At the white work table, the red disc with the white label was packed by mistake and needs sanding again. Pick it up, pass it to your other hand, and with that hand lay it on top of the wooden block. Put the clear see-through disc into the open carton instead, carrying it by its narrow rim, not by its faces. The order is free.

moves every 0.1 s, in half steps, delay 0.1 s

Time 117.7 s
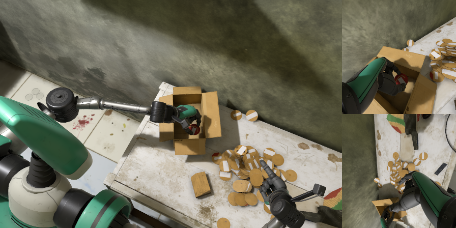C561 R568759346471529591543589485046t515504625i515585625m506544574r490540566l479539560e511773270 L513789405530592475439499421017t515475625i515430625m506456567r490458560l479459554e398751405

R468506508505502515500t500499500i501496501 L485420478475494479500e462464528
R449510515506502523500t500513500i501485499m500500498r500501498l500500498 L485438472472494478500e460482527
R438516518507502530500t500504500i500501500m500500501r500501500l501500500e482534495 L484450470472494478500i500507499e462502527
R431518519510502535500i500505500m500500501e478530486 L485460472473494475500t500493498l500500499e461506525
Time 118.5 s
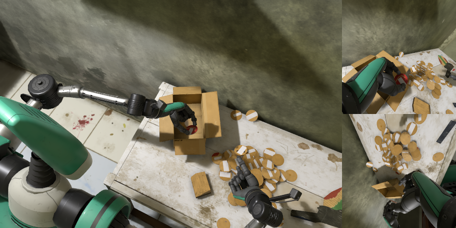C561 R544764353467505594503600496039t515510625i515584625m506544574r490541566l479539560e503786269 L508770393559563450443489418017t515475625i515430625m506456566r490458559l479459554e383750415

R426516521511502537500e464526479 L485472467473494475500r500500501l500500501
R428516520509502538500 L484472466473494475500
R427512523511502537500 L485472467474494477500
R425510528511500537500 L488474470474494477500
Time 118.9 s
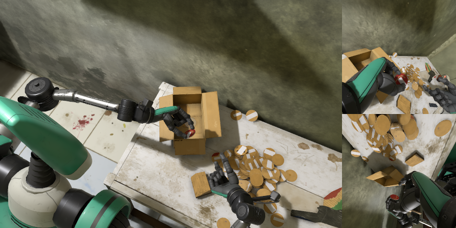C561 R529767358470490595477597503039t515510625i515584625m506544574r490541566l479539560e495793266 L505764386571542443445483418017t515475625i515430626m506456567r490459560l478459554e378758416

R426508530511500537500 L489476472475494479500
R428502535510502535500 L488480475478496481500e489538494
R433496542509502533500 L491484480485498487500
R449490541507500525500 L495490489492498493500
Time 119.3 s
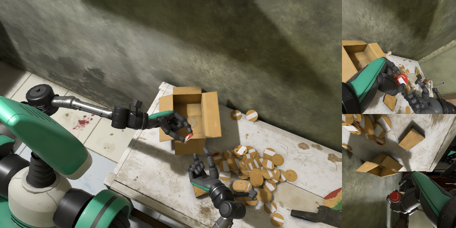C561 R513767367477475594451587511039t515510625i515584625m506544574r490541566l479539560e487800268 L503759380577523441445477420017t515475625i515430626m506456567r490459560l478459555e375766415

R464486537506500517500
R481490522 L500500500499500498500
L500500500
R500498500500500500500
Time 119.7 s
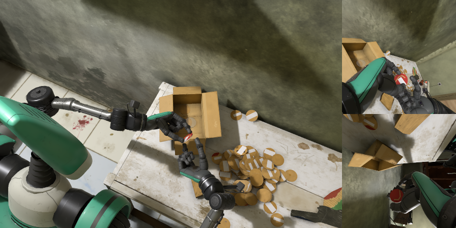C561 R510765371479472594447584513039t515510625i515584625m506544574r490541566l479539560e486801269 L503759380578521441445477420017t515475625i515430626m506456567r490459560l478459555e375768415

hold
hold
R494496505
R487492510
R484490514
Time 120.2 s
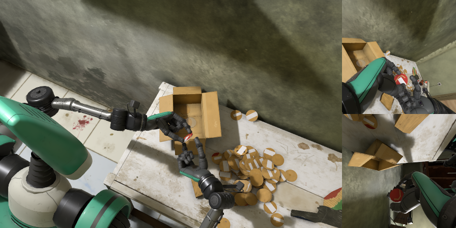C561 R509764372478472594447584513039t515510625i515584625m506544574r490541566l479539560e487801270 L503759380578521441445477420017t515475625i515430626m506456567r490459560l478459555e375768415

R485490511
R492494506
hold
hold
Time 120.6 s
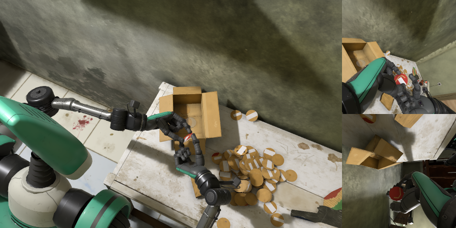C561 R507763374478472594447584513039t515510625i515584625m506544574r490541566l479539560e488801270 L503759380578521441445477420017t515475625i515430626m506456567r490459560l478459555e375768415

Rt500504500i500495500
hold
Ri500495500
Rt500503500i500495500
Rt500503500i500495500
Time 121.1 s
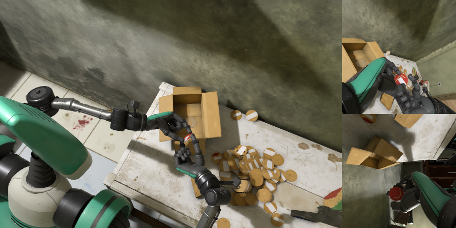C561 R507763374478472594447584513032t515514625i515578625m506544574r490541566l479539560e488801270 L503759380578521441445477420017t515475625i515430626m506456567r490459560l478459555e375768415

Rt500504500i500495500
Rt500504500i499500500
Rt500501500i500498500
Rt500501499i500497499m500500499r500500499l500500499
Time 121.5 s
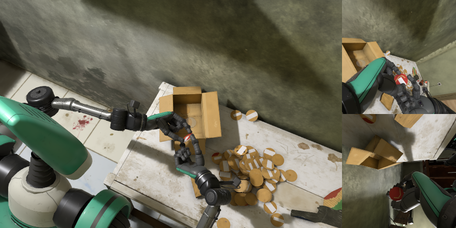C561 R507763374478472594447584513029t515516625i515576626m506544574r490541566l479539560e488801270 L503759380578521441445477420017t515475625i515430626m506456567r490459560l478459555e375768415

Rt500502499i500495499m500500498r500500498l500500498
Ri500496500m500500497
Rt500503500i500498500r500500498
Ri500499500l501500499
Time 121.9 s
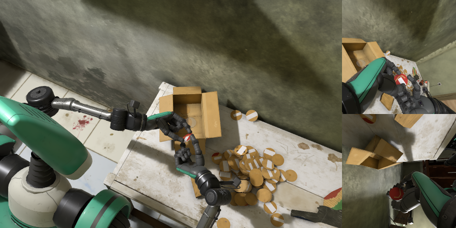C561 R507763374478472594447584513026t515517624i515572625m506544571r490541564l478539558e488801270 L503759380578521441445477420017t515475625i515430626m506456567r490459560l478459555e375768415

Ri500498500
Rt500502500
Ri500499500
Rt500498500i500504500m500500501r500500501l500500501
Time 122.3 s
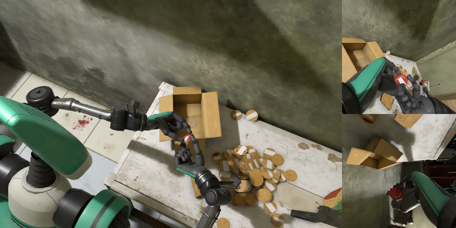C561 R507763374478472594447584513025t515518624i515571625m506544571r490540563l479539557e488801270 L503759380578521441445477420017t514475625i515430626m506456567r490459560l478459555e375768415

Rt500495500i500509500m500500502r500500502l500500502
Rt500494500i500510500m500500502
Rm500500502r500500502
hold
